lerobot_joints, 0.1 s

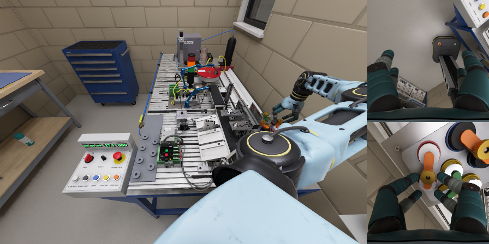R joints 68 122 -96 61 -68 75 96, 62 -764 109, 0 0 -100, 94 33 0, 29, tips 18 -22 131, 19 23 131, -19 19 130, -19 -19 130. L joints 115 72 -86 116 -70 111 -43, 379 300 305, 0 0 -100, 0 -100 0, 112, tips 19 66 131, 19 -66 131, -19 -66 131, -19 66 131. Torso joints 749. Base. Head -46 46. Camera 107 -59 570, 49 -50 -72, -72 -70 0
{"right_j1.pos": 68.3, "right_j2.pos": 121.9, "right_j3.pos": -95.8, "right_j4.pos": 61.1, "right_j5.pos": -67.6, "right_j6.pos": 74.6, "right_j7.pos": 96.0, "right_grip.pos": 26, "right_thumb_x.pos": 18.0, "right_thumb_y.pos": -22.2, "right_thumb_z.pos": 130.7, "right_index_x.pos": 18.6, "right_index_y.pos": 22.7, "right_index_z.pos": 130.6, "right_middle_x.pos": -18.6, "right_middle_y.pos": 19.2, "right_middle_z.pos": 129.7, "right_ring_x.pos": -18.6, "right_ring_y.pos": -19.5, "right_ring_z.pos": 129.9, "left_j1.pos": 114.9, "left_j2.pos": 72.3, "left_j3.pos": -85.9, "left_j4.pos": 115.7, "left_j5.pos": -70.1, "left_j6.pos": 111.4, "left_j7.pos": -42.6, "left_grip.pos": 100, "left_thumb_x.pos": 18.6, "left_thumb_y.pos": 66.1, "left_thumb_z.pos": 131.0, "left_index_x.pos": 18.6, "left_index_y.pos": -66.1, "left_index_z.pos": 131.0, "left_middle_x.pos": -18.6, "left_middle_y.pos": -66.1, "left_middle_z.pos": 131.0, "left_ring_x.pos": -18.6, "left_ring_y.pos": 66.1, "left_ring_z.pos": 131.0, "t1.pos": 749.0, "forward.pos": 0.0, "left.pos": 0.0, "turn_left.pos": 0.0, "pan.pos": -45.8, "tilt.pos": 45.8}

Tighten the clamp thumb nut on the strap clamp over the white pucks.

{"right_j1.pos": 71.9, "right_j2.pos": 122.6, "right_j3.pos": -95.2, "right_j4.pos": 63.7, "right_j5.pos": -71.7, "right_j6.pos": 76.1, "right_j7.pos": 61.4, "right_grip.pos": 26, "right_thumb_x.pos": 19.0, "right_thumb_y.pos": -23.1, "right_thumb_z.pos": 130.7, "right_index_x.pos": 18.6, "right_index_y.pos": 22.8, "right_index_z.pos": 130.5, "right_middle_x.pos": -18.6, "right_middle_y.pos": 22.1, "right_middle_z.pos": 130.8, "right_ring_x.pos": -18.6, "right_ring_y.pos": -22.5, "right_ring_z.pos": 131.0, "left_j1.pos": 114.8, "left_j2.pos": 72.4, "left_j3.pos": -85.9, "left_j4.pos": 115.8, "left_j5.pos": -70.1, "left_j6.pos": 111.3, "left_j7.pos": -42.6, "left_grip.pos": 100, "left_thumb_x.pos": 18.6, "left_thumb_y.pos": 66.1, "left_thumb_z.pos": 131.0, "left_index_x.pos": 18.6, "left_index_y.pos": -66.1, "left_index_z.pos": 131.0, "left_middle_x.pos": -18.6, "left_middle_y.pos": -66.1, "left_middle_z.pos": 131.0, "left_ring_x.pos": -18.6, "left_ring_y.pos": 66.2, "left_ring_z.pos": 131.0, "t1.pos": 749.4, "forward.pos": 0.0, "left.pos": 0.0, "turn_left.pos": 0.0, "pan.pos": -45.8, "tilt.pos": 45.8}
